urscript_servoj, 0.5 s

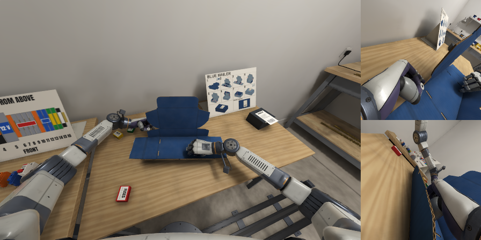R joints 24 41 -49 97 111 -41 -89, 469 -51 13, 25 52 -82, -5 85 53, 0, tips 21 44 80, 17 49 125, 6 43 74, -10 40 66, -23 38 60. L joints 46 37 -51 58 123 -62 -11, 603 163 57, -41 -79 -47, -91 41 10, 0, tips 21 -45 80, 17 -50 125, 6 -43 75, -10 -40 66, -22 -39 59. Torso joints 682. Base. Head 0 45. Camera 129 0 616, 71 0 -71, 0 -100 0
servoj([0.4237, 0.7166, -0.8538, 1.6948, 1.9359, -0.7130, -1.5560]) # right
rq_move(255) # right
set_thumb([0.021, 0.044, 0.080]) # right
set_index([0.017, 0.049, 0.125]) # right
set_middle([0.006, 0.043, 0.074]) # right
set_ring([-0.010, 0.040, 0.066]) # right
set_little([-0.023, 0.038, 0.060]) # right
servoj([0.8036, 0.6394, -0.8905, 1.0061, 2.1491, -1.0751, -0.1996]) # left
rq_move(255) # left
set_thumb([0.021, -0.045, 0.080]) # left
set_index([0.017, -0.050, 0.125]) # left
set_middle([0.006, -0.043, 0.075]) # left
set_ring([-0.010, -0.040, 0.066]) # left
set_little([-0.022, -0.039, 0.059]) # left
set_torso([0.682])
set_base([0.000, 0.000, 0.0000])
set_head([-0.0012, 0.7856])

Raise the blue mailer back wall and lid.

servoj([0.4237, 0.7095, -0.8643, 1.6818, 1.9252, -0.7132, -1.5558]) # right
set_index([0.018, 0.044, 0.123]) # right
set_little([-0.022, 0.038, 0.060]) # right
servoj([0.8049, 0.6534, -0.8614, 0.9481, 2.1106, -1.0313, -0.2669]) # left
set_thumb([0.021, -0.044, 0.081]) # left
set_index([0.017, -0.047, 0.124]) # left
set_ring([-0.010, -0.040, 0.067]) # left
